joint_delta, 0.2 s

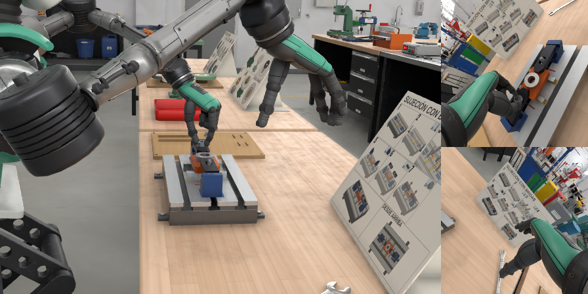R joints 112 90 -73 112 -93 82 -158, 467 -401 258, 0 1 -100, 100 0 0, 96, tips 15 -12 123, 21 106 124, 4 106 125, -13 107 122, -28 104 102. L joints 128 44 -119 117 84 -40 33, 487 40 105, 1 -1 -100, -71 70 -1, 4, tips 16 -33 124, 16 -60 126, 7 -44 64, -10 -41 57, -21 -40 52. Torso joints 205. Base. Camera 32 -1099 437, 39 88 -27, 92 -39 4

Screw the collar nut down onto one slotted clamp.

R503498503499501505500500 L413525590430702473110496t500487496i502514495m500499499r500500499l500499499 T498 B500500500
